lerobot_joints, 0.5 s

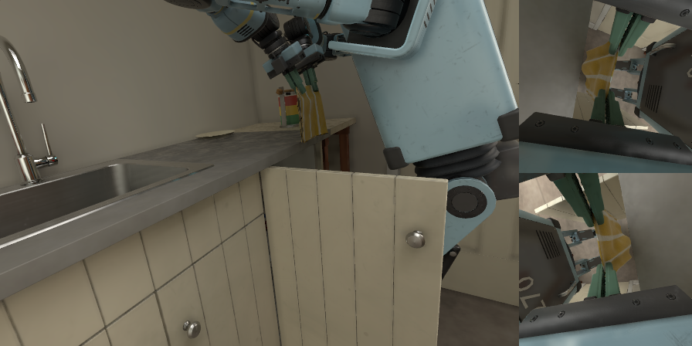R joints 113 27 -83 124 114 -81 12, 279 -27 1073, -29 21 -93, 95 -5 -30, 3. L joints 126 38 -99 128 123 -65 -7, 285 59 1072, -30 -34 -89, -95 5 30, 4. Torso joints 468. Base. Camera -72 833 1064, 55 -79 -26, -83 -54 -12
{"right_j1.pos": 112.8, "right_j2.pos": 27.0, "right_j3.pos": -82.8, "right_j4.pos": 123.9, "right_j5.pos": 113.5, "right_j6.pos": -81.2, "right_j7.pos": 11.7, "right_grip.pos": 3, "left_j1.pos": 126.1, "left_j2.pos": 38.0, "left_j3.pos": -98.9, "left_j4.pos": 128.1, "left_j5.pos": 122.5, "left_j6.pos": -64.5, "left_j7.pos": -7.2, "left_grip.pos": 4, "t1.pos": 467.9, "forward.pos": 0.0, "left.pos": 0.0, "turn_left.pos": 0.0}

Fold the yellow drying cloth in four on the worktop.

{"right_j1.pos": 106.5, "right_j2.pos": 27.3, "right_j3.pos": -87.1, "right_j4.pos": 123.4, "right_j5.pos": 108.1, "right_j6.pos": -78.5, "right_j7.pos": 9.5, "right_grip.pos": 0, "left_j1.pos": 120.9, "left_j2.pos": 37.0, "left_j3.pos": -104.2, "left_j4.pos": 127.7, "left_j5.pos": 116.9, "left_j6.pos": -60.6, "left_j7.pos": -8.0, "left_grip.pos": 0, "t1.pos": 467.4, "forward.pos": -0.2, "left.pos": 0.0, "turn_left.pos": 0.0}
